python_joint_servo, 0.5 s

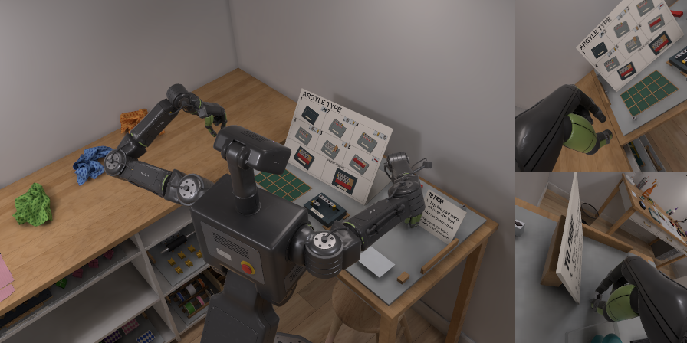R joints 87 18 -114 53 -87 104 -17, 530 -259 36, -1 0 -100, -63 -78 1, 0, tips 15 36 125, 16 58 126, 6 44 68, -9 40 60, -21 39 55. L joints 125 98 -89 122 -82 86 -169, 343 398 314, 0 0 -100, -97 26 0, 6, tips 15 -32 124, 15 -61 125, 6 -44 74, -10 -41 66, -22 -39 60. Torso joints 455. Base. Camera -663 -673 1438, 55 50 -67, 59 -80 -11
right.servo_j([1.512, 0.323, -1.995, 0.934, -1.527, 1.811, -0.299])
right.gripper.move(0.000)
right.move_thumb(0.015, 0.036, 0.125)
right.move_index(0.016, 0.058, 0.126)
right.move_middle(0.006, 0.044, 0.068)
right.move_ring(-0.009, 0.040, 0.060)
right.move_little(-0.021, 0.039, 0.055)
left.servo_j([2.187, 1.719, -1.562, 2.122, -1.424, 1.500, -2.956])
left.gripper.move(0.006)
left.move_thumb(0.015, -0.032, 0.124)
left.move_index(0.015, -0.061, 0.125)
left.move_middle(0.006, -0.044, 0.074)
left.move_ring(-0.010, -0.041, 0.066)
left.move_little(-0.022, -0.039, 0.060)
torso.move(0.455)
base.move(0.000, 0.000, 0.000)

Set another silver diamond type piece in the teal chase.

right.servo_j([1.639, 0.371, -1.990, 1.202, -1.570, 1.842, -0.341])
right.move_thumb(0.016, 0.045, 0.122)
right.move_index(0.017, 0.050, 0.123)
right.move_middle(0.006, 0.045, 0.064)
right.move_ring(-0.010, 0.042, 0.058)
right.move_little(-0.021, 0.040, 0.053)
left.servo_j([2.187, 1.720, -1.562, 2.121, -1.424, 1.500, -2.957])
left.gripper.move(0.005)
left.move_index(0.015, -0.061, 0.126)
left.move_middle(0.006, -0.043, 0.074)
left.move_ring(-0.010, -0.041, 0.065)
left.move_little(-0.021, -0.039, 0.059)
